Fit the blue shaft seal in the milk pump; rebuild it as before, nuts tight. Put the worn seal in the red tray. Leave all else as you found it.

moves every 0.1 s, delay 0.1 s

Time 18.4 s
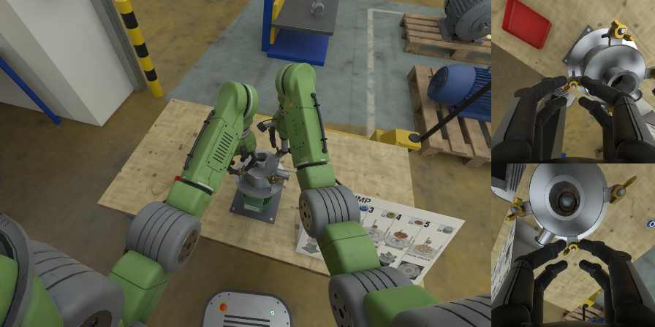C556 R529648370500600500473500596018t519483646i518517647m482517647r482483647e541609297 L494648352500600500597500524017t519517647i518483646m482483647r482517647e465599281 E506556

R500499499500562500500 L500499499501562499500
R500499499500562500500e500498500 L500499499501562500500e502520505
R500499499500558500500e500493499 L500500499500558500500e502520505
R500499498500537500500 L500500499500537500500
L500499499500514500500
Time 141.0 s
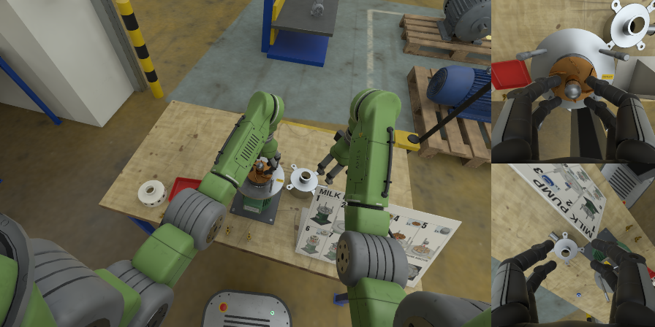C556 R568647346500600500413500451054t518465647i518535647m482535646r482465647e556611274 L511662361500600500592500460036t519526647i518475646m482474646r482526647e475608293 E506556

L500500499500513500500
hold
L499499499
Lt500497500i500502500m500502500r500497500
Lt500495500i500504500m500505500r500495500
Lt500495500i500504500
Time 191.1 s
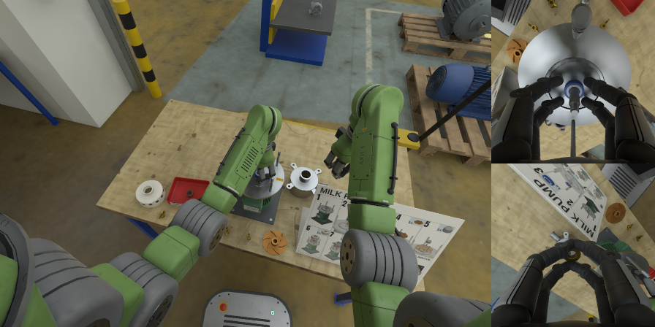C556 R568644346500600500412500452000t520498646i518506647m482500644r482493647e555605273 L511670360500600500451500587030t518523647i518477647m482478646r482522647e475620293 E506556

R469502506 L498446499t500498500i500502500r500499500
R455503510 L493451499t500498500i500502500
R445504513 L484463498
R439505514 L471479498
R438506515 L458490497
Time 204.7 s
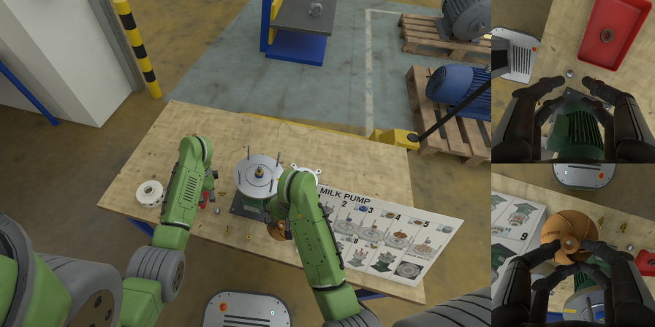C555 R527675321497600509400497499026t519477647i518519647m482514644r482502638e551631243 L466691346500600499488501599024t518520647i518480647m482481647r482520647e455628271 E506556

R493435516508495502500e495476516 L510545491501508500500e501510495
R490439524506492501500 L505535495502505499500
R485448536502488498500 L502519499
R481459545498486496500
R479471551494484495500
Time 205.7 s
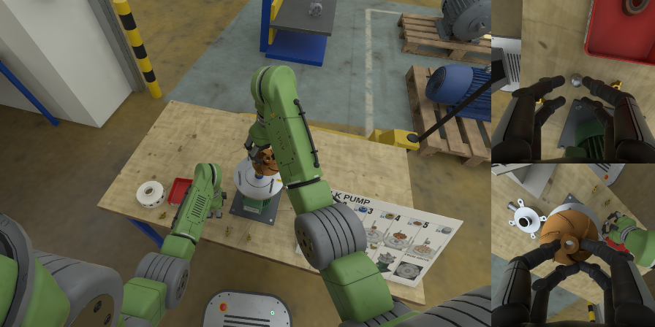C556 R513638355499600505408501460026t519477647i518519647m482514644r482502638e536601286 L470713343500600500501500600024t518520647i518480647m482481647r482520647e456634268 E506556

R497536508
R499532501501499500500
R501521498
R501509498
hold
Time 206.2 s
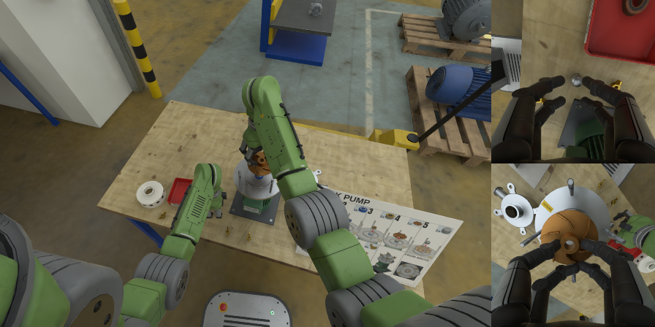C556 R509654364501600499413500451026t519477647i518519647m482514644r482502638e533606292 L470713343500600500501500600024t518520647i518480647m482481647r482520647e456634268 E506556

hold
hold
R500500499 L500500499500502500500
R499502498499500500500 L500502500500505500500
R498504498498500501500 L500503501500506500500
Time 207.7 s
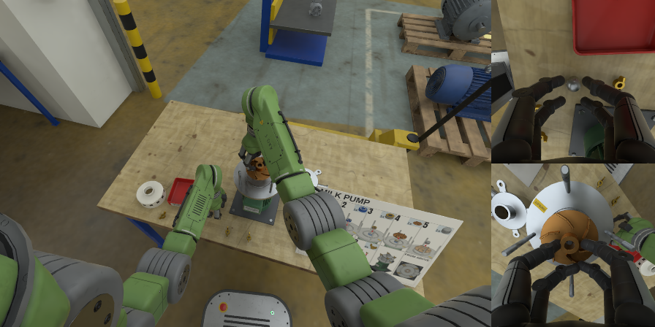C556 R508661364499600498413498451026t519477647i518519647m482514644r482502638e533609293 L470718344500600500520500598024t518520647i518480647m482481647r482520647e456634271 E506556

R501505499 L500505499
R500507499 L500505500
R500505499 L500505500
R500504499 L500505498
R500504499 L500505498
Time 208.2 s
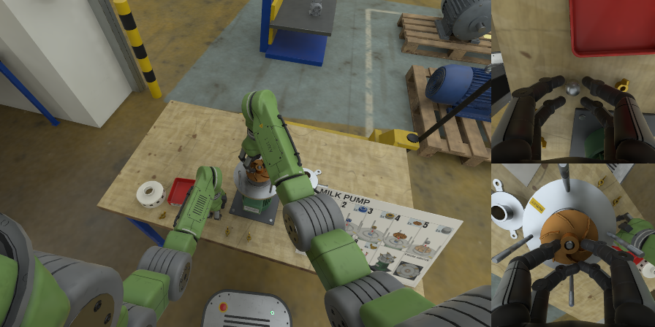C556 R508664364499600497413498452026t519477647i518519647m482514644r482502638e533611292 L470721345500600500520500598024t518520647i518480647m482481647r482520647e456635272 E506556

R500504499 L500504499
L500503500
hold
hold
hold
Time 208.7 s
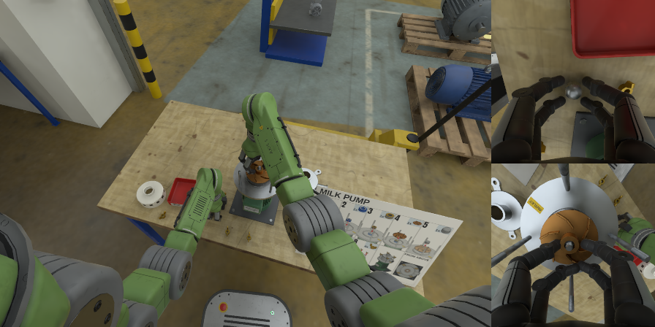C556 R508665364499600498413498451026t519477647i518519646m482513644r482502638e533612293 L470723344500600500520500598024t518520647i518480647m482481647r482520647e457635273 E506556

R500499499
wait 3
Rt500515495i500483493m500487494r500502499 Lt500495500i500504500m500505500r500495500
Rt500503499i500497499m500498499r500501500 Li500505500m500506500
Rt500499500i500501500m500501500r500499500 Lt500495500i500505500m500506500r500495500
Rt500498500i500502500m500502500r500498500 Lt500495500i500505500m500506500r500495500
R500500499t500498500i500503500m500502500r500497500 Lt500495500i500505500m500506500r500495500
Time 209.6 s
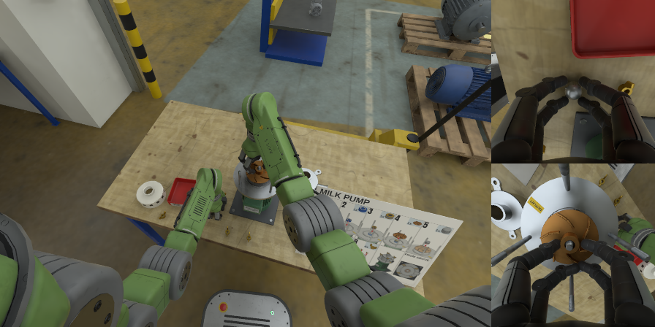C556 R508665364499600498413498451028t519476647i518520647m482515645r482502638e533612292 L470723344500600500520500598014t518515647i518485647m482486647r482515647e456635273 E506556

Rt500497500i500503500m500503500r500497501 Lt500495500i500505500m500506500r500495500
Rt499495500i500505500m500507501r500488504 Lt500495500i500505500m500506500r500494500
Rm500508502r500480507 L501499499t500495500i500505500m500505500r500494500
Rt499496500m500507502r500480507 Lt500495500i500505500r500494500
Rm500505501r500485505 Lt500498499i500502499m500503498r500498499
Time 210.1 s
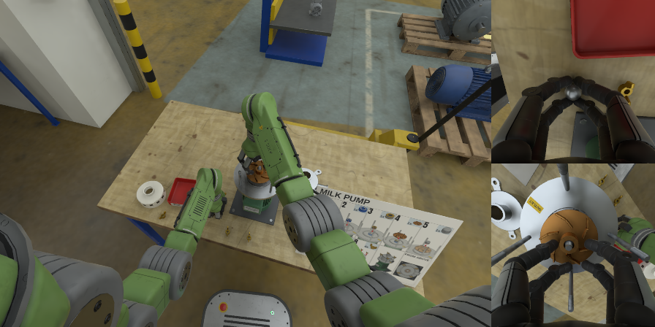C556 R508666364499600498413498452038t519471647i518525647m482522646r482487643e533612293 L470723344500600500520500598000t518507647i518492647m482493648r482508647e457635273 E506556

Rr500491502 Lt500495498i500507497m500509496r500493497
Rr500495501 Lt500495497i500507496m500510495r500492496
R501493499 L500493499i500507497
R501478498 L501478499501499500500
R505463497t500502500 L502460500501496500500
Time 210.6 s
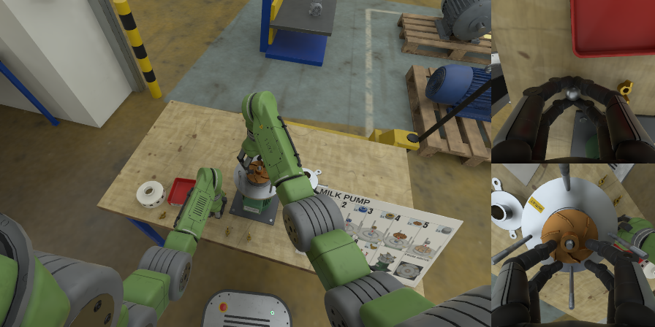C556 R508664364499600498413498452041t518469647i518526647m482526647r482475646e533611292 L470721344500600500520500598000t518506646i518493646m482495647r482507647e457635272 E506556

R512453495t500504500r500499500 L504446500500492500500t500495498i500507497m500509496r500492496
R522455492t500504500 L505437501499488500500i500508497m500510496r500491496
R535468487 L506433502499486500500t500494497i500509496m500511495r500490495
R548484483 L507432502499486501500m500512495r500489495
R558496480 L508432502499486501500i500509496
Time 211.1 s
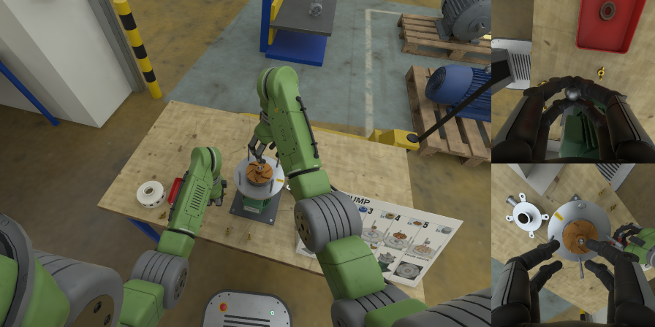C556 R519644360499600499413498451036t518474647i518526647m482526647r482474646e538603290 L472692345500600501502499600000t518506646i518494646m482495647r482507646e456630269 E506556

R564502479500499499500 L508432502499484500500t500494497
R566504478 L509432502499480500500
R565503478500500499500 L511436503499474500500
R560503479 L514446505499466500500
R553503482500500499500 L517458506499460500500
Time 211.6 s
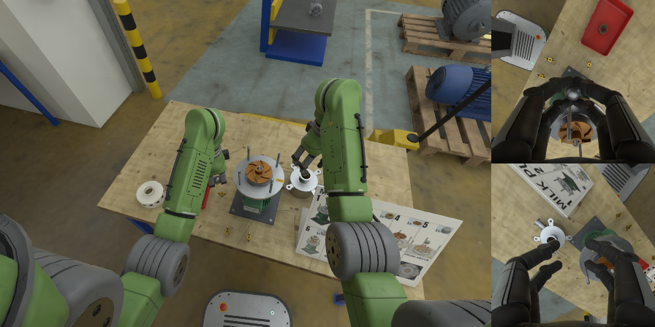C556 R551645350499600500413499451036t518474647i518526647m482526647r482474646e550605278 L476658347500600501465499594000t518506646i518494646m482495647r482507646e458619274 E506556

R542503486 L517468506499458500500
R530502489500500499500 L517476506499458500500
R515501494 L516481506500458500500
R504500497 L517485505500458500500
L516487505500458500500
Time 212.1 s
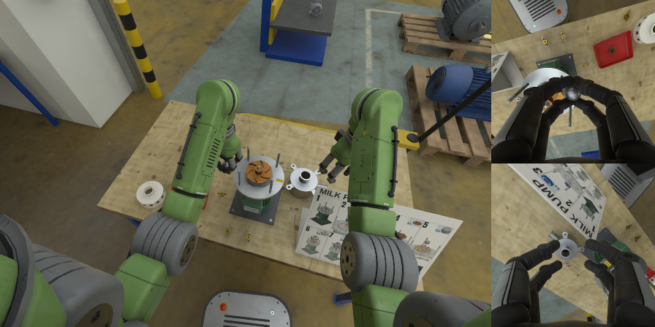C556 R567646345499600500413499451036t518474647i518526647m482526647r482474646e555605272 L485644350499600500410499544000t518506646i518494646m482495647r482507646e462610281 E506556

L516489505500458499500
L516491505500458499500
L516493505500458500500
L516495505500458500500
L516496505501458500500
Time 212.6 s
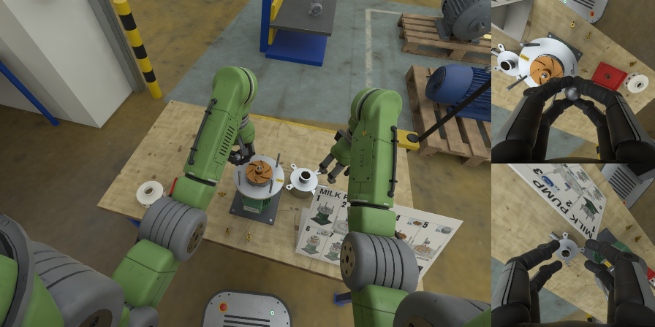C556 R568646345500600500413500451036t518474647i518526647m482526647r482474646e556605272 L494640354499600499405499469000t518506646i518494646m482495647r482507646e467605287 E506556

L517496505501458499500
L516498504500458499500
L516501504500458500500
L516504505501458500500
L516507505501458500500
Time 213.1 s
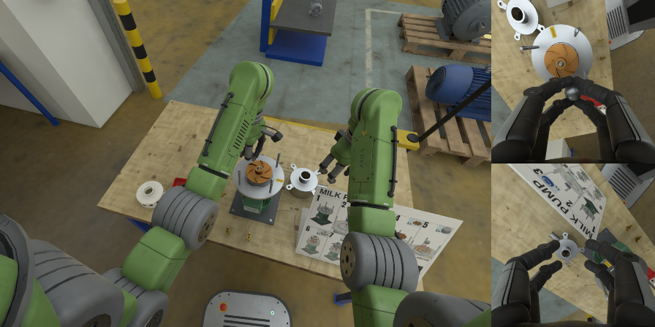C556 R568646345500600500413500451036t518474647i518526647m482526647r482474646e555605272 L503640357499600499453499412000t518506646i518494646m482495647r482507646e472604292 E506556

L515513505501459499500
L514523504501461499500
L511531503501468499500
L507533501500481500500
L502527500501492500500
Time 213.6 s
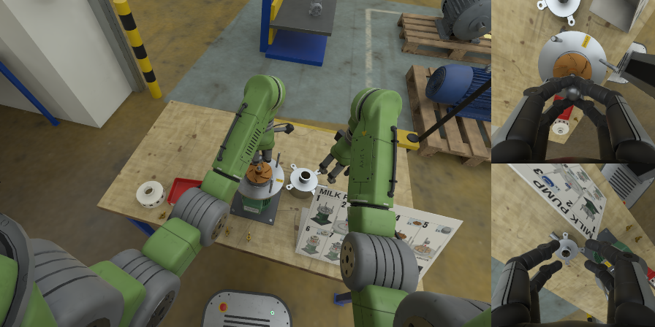C556 R567646345500600500413500451036t518474647i518526647m482526647r482474646e555605272 L510651360500600499516499401000t518506646i518494646m482495647r482507646e476614296 E506556

L499514499
hold
L499499498500500499500t500496498i500506497m500508496r500492497
hold
hold
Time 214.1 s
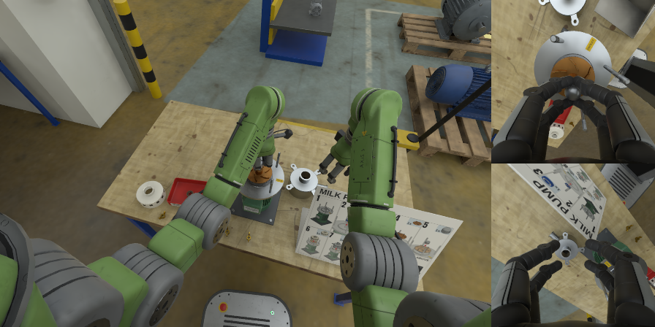C556 R568646345500600500413500451036t518474647i518526647m482526647r482474646e555605272 L511656360500600500520500402000t518506646i518494646m482495647r482507647e476620296 E506556

hold
hold
R498499499 L498499499
R498499499
L498499498
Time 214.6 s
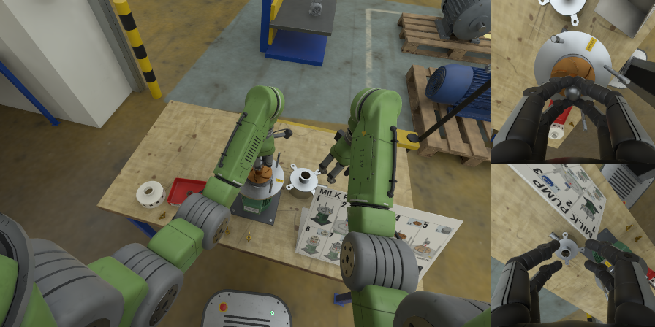C556 R567646345500600500413500451036t518474647i518526647m482526647r482474646e555605272 L511657360500600500520500402000t518506646i518493646m482495647r482507647e476620296 E506556

hold
hold
hold
L499501499
L500503499
L500505499
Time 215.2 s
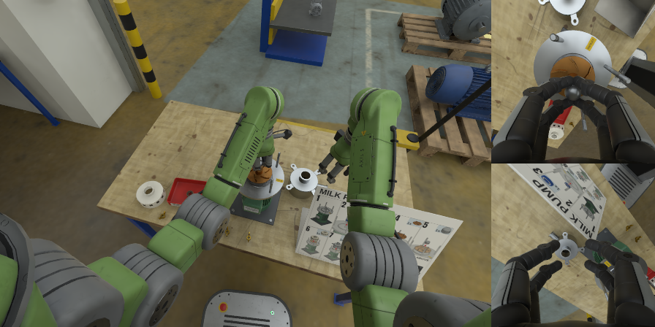C556 R567646345500600500413500451036t518474647i518526647m482526647r482474646e555605272 L510657360500600499520499402000t518506646i518493646m482495647r482507647e476620296 E506556

L500505499
L499505498
L499504499
L499504499
hold
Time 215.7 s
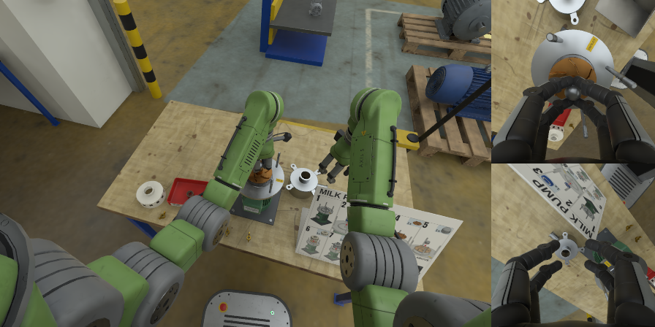C556 R567646345500600500413500451036t518474647i518526647m482526647r482474646e555605272 L511660360500600499520499402000t518506646i518493646m482495647r482507647e476622295 E506556

hold
Li500506498
hold
L499499498501509501500t500494497i500509496m500511495r500489495
L499499498501531501500t500493497i500510496m500512495
L499500498500551500500
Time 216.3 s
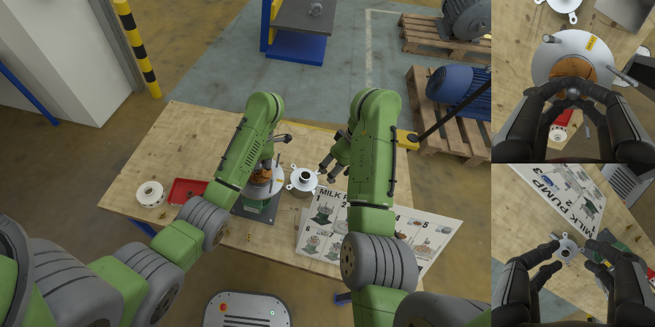C556 R567646345500600500413500451036t518474647i518526647m482526647r482474646e555605272 L511661360499600500510500401000t518506646i518493646m482495647r482507647e476622295 E506556

L499500498500559500500t500493497i500511495m500513494r500488494
L499499499500560500500t500492496i500512494m500514493r500486493
L499499499500561500500t500491496i500514493m500515492r500485492
L499499499500561500500m500516492r500484492
L499499499500560500500
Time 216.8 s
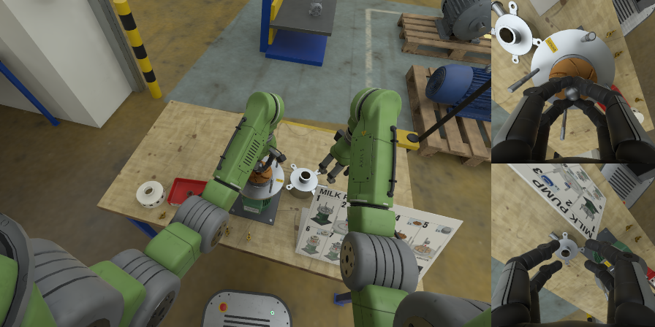C556 R567646345500600500413500451036t518474647i518526647m482526647r482474646e555605272 L511661360500600500418500443000t519505646i518494646m482496647r482507646e476619294 E506556

L499499499500560500500
L499499498500560500500
L499499498500561500500
L500499499500561500500
L500500498500560500500
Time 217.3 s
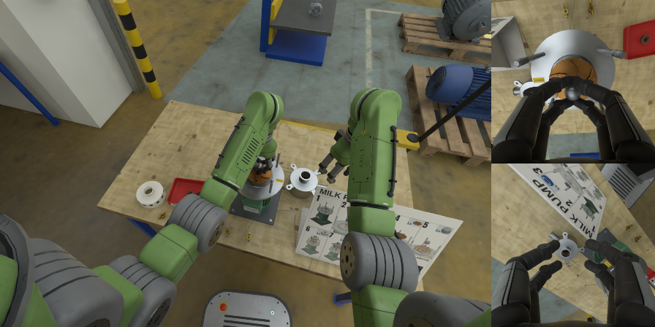C556 R567646345500600500413500451036t518474647i518526647m482526647r482474646e555605272 L511661360500600500412500547000t519505646i518494646m482496647r482507646e475616293 E506556

L499499498500560500500
L499499498500560500500
L499500499500561500500
L499499498500561500500
L499499498500560500500
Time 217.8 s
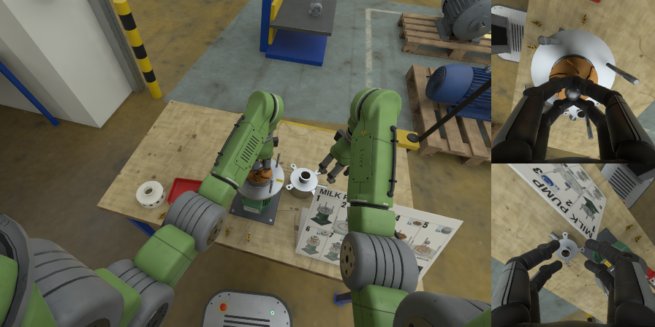C556 R567646345500600500413500451036t518474647i518526647m482526647r482474646e555605272 L511661360500600499501501600000t519505646i518494646m482496646r482507646e475611293 E506556

L499500499500560500500
L499499498500561499500
L499499498500561499500
L499499499500560500500
L500499499501560500500
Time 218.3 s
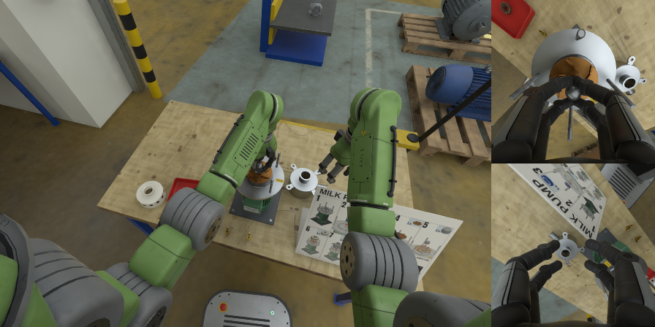C556 R567646345500600500413500451036t518474647i518526647m482526647r482474646e555605272 L511661360500600499589500545000t519505646i518494646m482496646r482507647e474607292 E506556

L500499499501560499500
L499499498500561499500
L499500498500561500500
L500500498500551500500
L500499498500529500500
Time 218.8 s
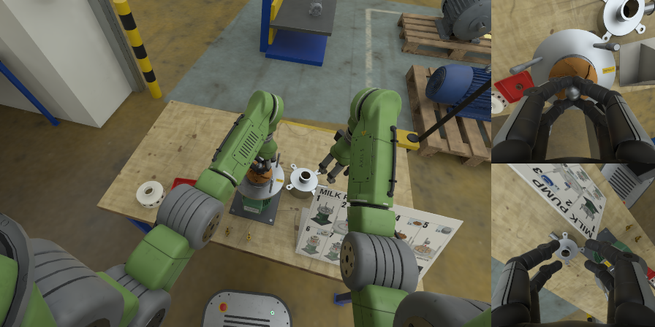C556 R567646345500600500413500451036t518474647i518526647m482526647r482474646e555605272 L511661360500600500581500442000t519504646i518493646m482496646r482507646e474602291 E506556

hold
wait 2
Lt500497498i500509496m500509495r500490495
Lt500509500i500495499m500494499r500505499
L499499498500496500500t500519501i500483501m500481500r500517500
L499499498500476500500t500520501i500481501m500479501r500519501
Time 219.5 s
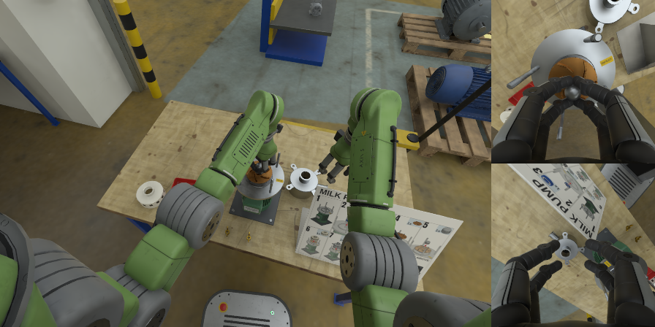C556 R567646345500600500413500451036t518474647i518526647m482526647r482474646e555605272 L511661360500600500571500430000t519506646i518493646m482495646r482507646e474601291 E506556

L499499498500453500500i500483501m500482501r500515501
L499500498500441500500i500492500m500491500
L499500498500439500500i500498500m500497500
L500500498500440500500
L501499497500440500500
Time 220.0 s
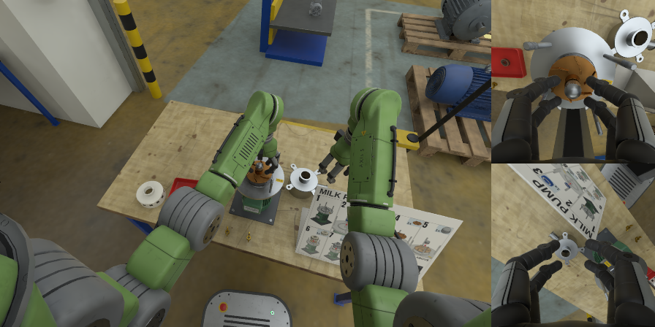C556 R567646345500600500413500451036t518474647i518526647m482526647r482474646e555605272 L511661359500600499600500500037t519526647i518473647m482474647r482526647e474605292 E506556

L502499498500440500500
L502499499500440501500
L502499500500440501500
L502499501500439500500
L502500502500439500500
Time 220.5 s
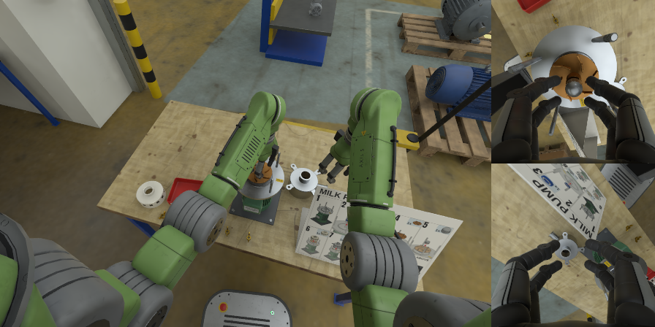C556 R567646345500600500413500451036t518474647i518526647m482526647r482474646e555605272 L512661359500600500546500589036t519526647i518474647m482474647r482526647e475610292 E506556

L501499504500440500500
L500500503500440500500e502504505
L498499503500439500500
L497499503500439500500
L496499504500440500500
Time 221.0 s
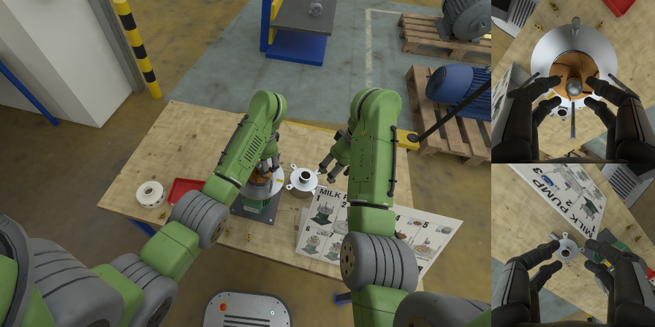C556 R567646345500600500413500451036t518474647i518526647m482526647r482474646e555605272 L513661361500600500451500587036t519526647i518474647m482474647r482526647e476614294 E506556

L495500503500440500500
L494499502500440500500
L493499501500440500500
L493499499500440500500
L492500497500440500500
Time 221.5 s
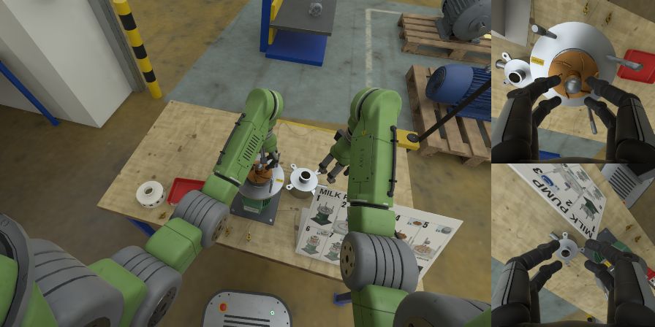C556 R567646345500600500413500451036t518474647i518526647m482526647r482474646e555605272 L510661363500600500401500486036t519526647i518474647m482474647r482526647e476618296 E506556

L492499496500439500500
L493499494500439500500
L494499493500440500500
L495500491500440500500
L497500491500444500500
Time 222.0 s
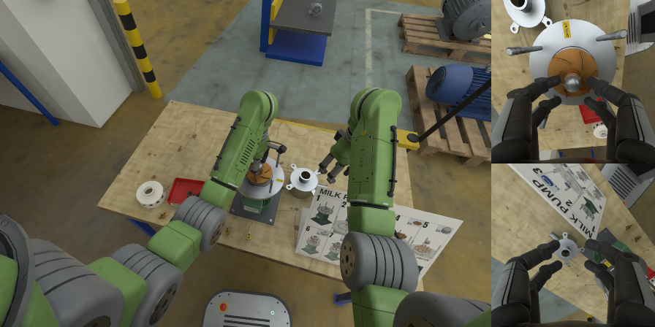C556 R567646345500600500413500451036t518474647i518526647m482526647r482474646e555605272 L507661361500600500468500405036t519526647i518474647m482474647r482526647e474623295 E506556

L499500493499464500500
L499499497499486500500
hold
hold
L499499499500501500500t500497500i500503500m500503500r500497500
